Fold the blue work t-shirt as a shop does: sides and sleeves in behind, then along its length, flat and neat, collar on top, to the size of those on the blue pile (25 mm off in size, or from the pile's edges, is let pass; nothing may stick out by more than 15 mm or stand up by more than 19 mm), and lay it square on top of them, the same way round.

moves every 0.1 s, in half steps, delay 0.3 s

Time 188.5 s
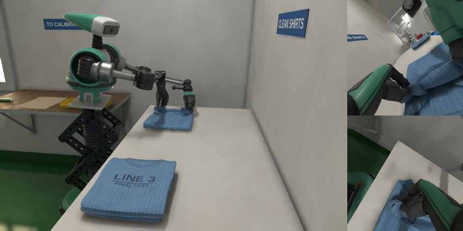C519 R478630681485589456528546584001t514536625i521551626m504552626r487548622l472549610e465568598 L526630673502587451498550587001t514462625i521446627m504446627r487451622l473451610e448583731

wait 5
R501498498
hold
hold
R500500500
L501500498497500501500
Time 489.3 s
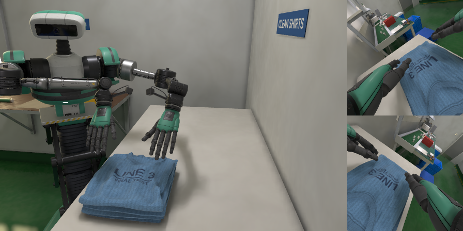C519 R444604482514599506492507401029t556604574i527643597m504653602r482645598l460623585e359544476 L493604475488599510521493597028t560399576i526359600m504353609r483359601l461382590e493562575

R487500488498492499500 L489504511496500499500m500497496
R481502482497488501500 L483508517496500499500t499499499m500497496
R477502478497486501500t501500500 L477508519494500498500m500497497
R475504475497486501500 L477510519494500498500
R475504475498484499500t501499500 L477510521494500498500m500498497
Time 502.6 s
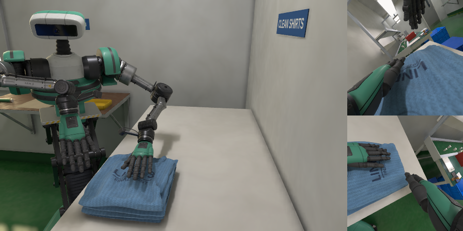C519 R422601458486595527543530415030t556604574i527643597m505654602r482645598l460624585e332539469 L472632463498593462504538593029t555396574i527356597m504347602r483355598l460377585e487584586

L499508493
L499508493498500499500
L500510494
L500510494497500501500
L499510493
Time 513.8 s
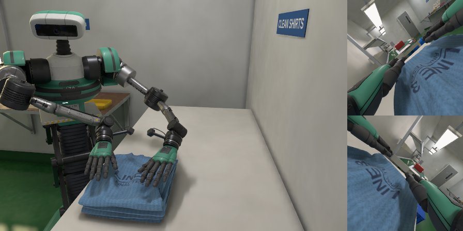C519 R443631460504592460509460409030t556604574i527643597m505654602r482645598l460624585e366559481 L490631451486592463533539586030t556396574i527357596m504347602r482358601l460377586e480587567

R498528499 L500528500
R499526502 L499528502
R499524502 L500524500
R499524502 L500522500
R500520500 L500518500
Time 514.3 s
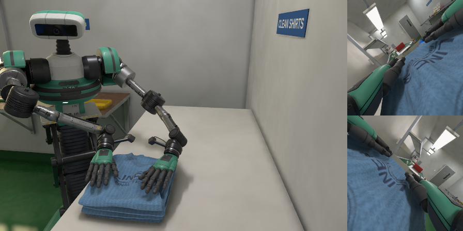C519 R443639460504591460509460409030t556604574i527643597m505654602r482645598l460624585e366566482 L490639451486591462533541585030t556396574i527357596m504347602r482358601l460377586e477590565

R500516500e498518506 L500518500
R500516500e496522505 L500516500r500497496
R498514499e494522504 L500514500r500497495
R498514499 L500514500r500496495
R498512499 L500512500r500496494
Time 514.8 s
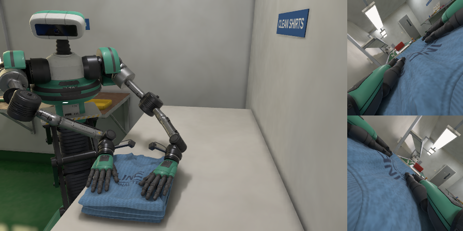C519 R443644461504591460509459409030t556604574i527644596m505654602r482645598l460624585e366570484 L490644451486591462533541585030t556396574i527357596m504347602r483357601l460377586e475591563

R500512500i500499501 L500512500r499496494
R500512500m499499501r500500499 L500510500t500499500r499497494
R500510500l499501499 L500510500i500500501r499497494
R500510500t500500501r500500498e497512503 L500510500r499496492
Ri500498502r501500499e495512502 Lr499496491
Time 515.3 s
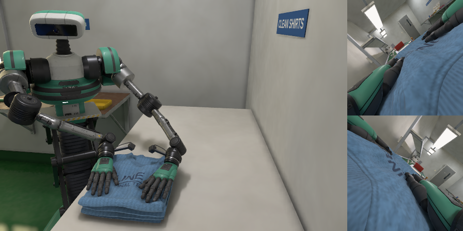C519 R443647460504591459509459409030t556604574i527644596m505654601r482645597l460624585e366573485 L490647451486591461533541585030t556396574i527356596m504347602r483355597l460377586e473592562

Rm500498502r501500498 Lm501501501r499496491
Rr501500498
Ri500498502r500500497 Lt500500501r500501501
Rr500501495 Lr501504507
Rm499499502r500504492 Li500501500m500501502r501504508
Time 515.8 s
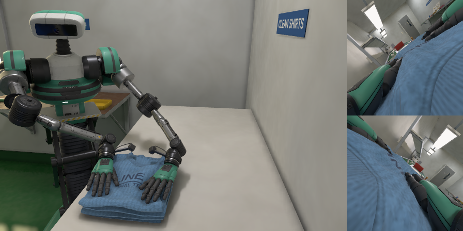C519 R443648460504591459509458410029t556604574i527644596m505653602r482643600l460625583e365575485 L490647451486591461533541585030t556396574i527356597m504346601r482350588l460377586e473592562

Ri500499502r500503494 Lt501501501m500502502
Rm499498502r500502498 Lt500500501m500502503r500503505
Rr500498504l500499501 Li500501501r500504505
Ri500498503 Lt500500501
Rr500498504l501498502 Lr501503504
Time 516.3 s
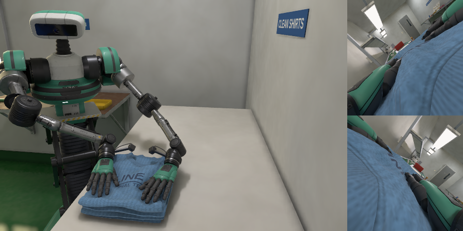C519 R443648460505591459509458410030t556604574i527644596m504654601r482647592l460625583e365575485 L490647451486591461533541585030t556396574i527357596m505346602r482353594l460377586e473592562

Rm499498503r500498504l501497502 Lm499501500
Rr500499502 Lm499501501
Ri500498501m500497503r500499502 Lt499499500
Ri500499501l500501499 Lm500501501r500501501
Ri500499500
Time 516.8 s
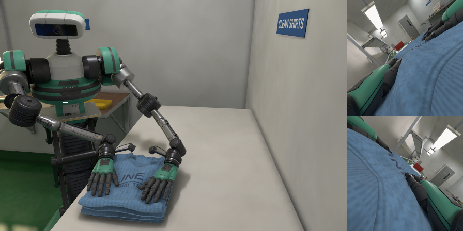C519 R443648460505591459509458410030t556604575i527643597m504654601r482645597l461622586e365575485 L490647451486591461533542585029t556397575i527357597m505347602r482356598l460377586e473592562

Ri500499500 Lt498500500
Ri500499500l500501500 Lt499500500r501501500
Ri500499499l500500501 Li501500501
Ri500502495 Lt501500500
Ri500500498m500499501
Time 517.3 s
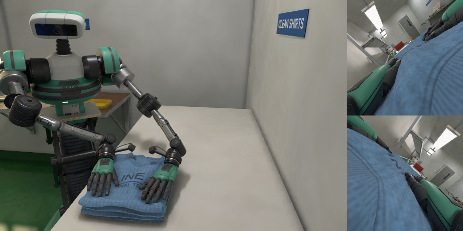C519 R443648460505591459509458410028t556604575i527641600m504653602r482645597l461622585e365575485 L490647451486591461533542585029t554396574i527357597m505347602r482356598l460377586e473592562

Ri500502494r500499501 Lt501500500r500500501
Rt500500499 Lm499501501
Li499500500
Ri501503497r500499500l500500499 Lt502501501
Ri501500501
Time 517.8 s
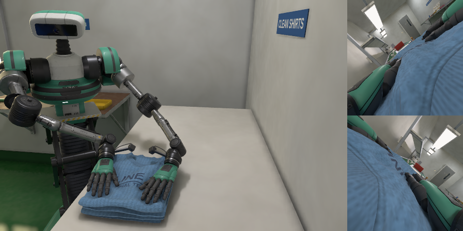C519 R443648460504591459509458410029t556604575i526644594m504653602r482645598l461623586e365575485 L490647451486591461533542585029t555396574i527357597m505347602r483355597l460377586e473592562

Rt500500501i500499504 Lt500501501
Ri500497505m499498503 Lt498500500
Ri500498504l500500501 Lt497499500i500501500r500502501
Ri500498503 Lt495498500
Rt501499501i500498503r500499502 Lt502501500
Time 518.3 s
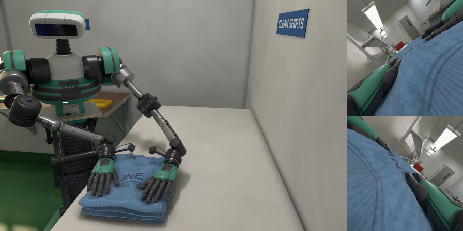C519 R443648460504591459509459409030t556604574i527646594m504654601r482645597l461623585e365575485 L490647451486591461533542585030t557397575i527356597m504347602r482355597l460377586e473592562

Lt501501500
Ri500498502 Lt503502500r500501502
Rt499500500 Lt502501500m500501501
Ri499498502m500498502 Li500500501r500501502
R498504499 L500504500t501500500
